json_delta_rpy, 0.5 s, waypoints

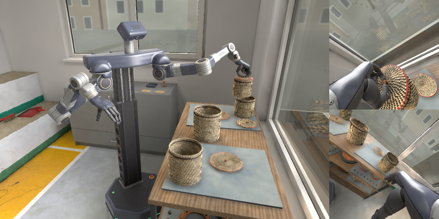R 360 -277 262, 2 3 -100, 71 70 3, 96, tips 15 -12 123, 21 106 124, 4 106 125, -13 107 122, -28 104 102. L 351 737 332, 4 4 -100, -57 -82 -6, 2, tips 19 -34 106, 19 -57 109, 7 -45 63, -10 -43 56, -22 -42 51. Base. Camera 1390 -577 752, -78 48 -39, 53 85 -1

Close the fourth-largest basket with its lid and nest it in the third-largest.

{"right": {"position": {"x": -0.2, "y": 0.3, "z": 0.4}, "rotation": {"roll": -0.1, "pitch": 0.0, "yaw": 0.0}, "thumb": {"thumb_x": 0.0, "thumb_y": 0.1, "thumb_z": 0.0}}, "left": {"position": {"x": -19.3, "y": 74.0, "z": -14.0}, "rotation": {"roll": 0.4, "pitch": 0.1, "yaw": 4.8}, "grip": 0.00, "thumb": {"thumb_x": 1.5, "thumb_y": -15.1, "thumb_z": -9.0}, "index": {"index_x": 2.1, "index_y": 15.1, "index_z": -10.1}, "middle": {"middle_x": 0.0, "middle_y": 0.0, "middle_z": -0.1}, "ring": {"ring_x": -0.2, "ring_y": 0.6, "ring_z": -0.1}, "little": {"little_x": 0.7, "little_y": 0.8, "little_z": 0.6}}}
